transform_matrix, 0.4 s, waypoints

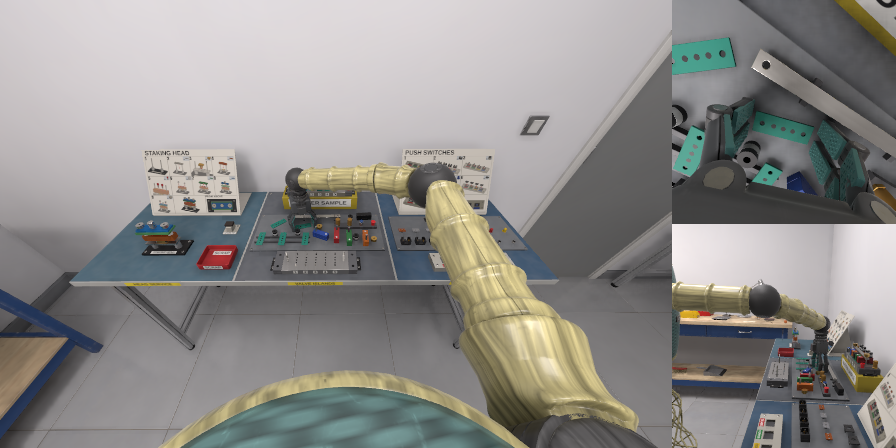R 889 5 12, 1 0 -100, 12 -99 0, 82. Head -10 42. Camera 132 -14 683, 73 -13 -67, -17 -99 0
matrix: 0.993 0.121 0.006 0.889 0.121 -0.993 -0.004 0.005 0.005 0.005 -1.000 0.012; gripper: 0.082
head: -0.169 0.733

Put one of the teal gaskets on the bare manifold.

matrix: 0.993 0.122 0.006 0.889 0.122 -0.993 -0.005 0.005 0.006 0.006 -1.000 0.011; gripper: 0.068
